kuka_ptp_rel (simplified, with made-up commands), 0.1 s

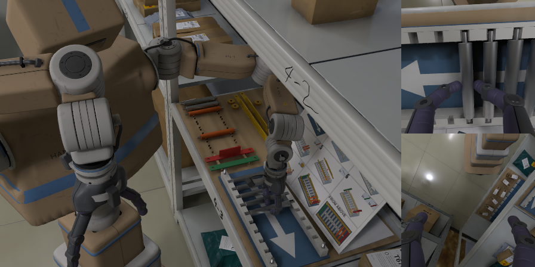R joints 151 9 -123 83 -84 60 59, 368 -179 453, 0 0 -100, 0 100 0, 126, tips 0 -74 146, 0 74 147. L joints 82 53 -105 98 -69 -9 105, 360 372 46, 1 0 -100, -87 49 0, 18, tips 0 16 145, 0 -18 146. Torso joints 546. Base. Camera 783 -410 1046, -52 57 -64, 74 67 0

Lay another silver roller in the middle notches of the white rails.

R: PTP_REL {A1 0.02, A2 0.04, A3 0.04, A4 0.06, A5 -0.01, A6 -0.02, A7 0.04}
L: PTP_REL {A1 1.22, A2 2.01, A3 0.57, A4 3.20, A5 -1.66, A6 0.13, A7 1.20}
L: GRIP(18.8)
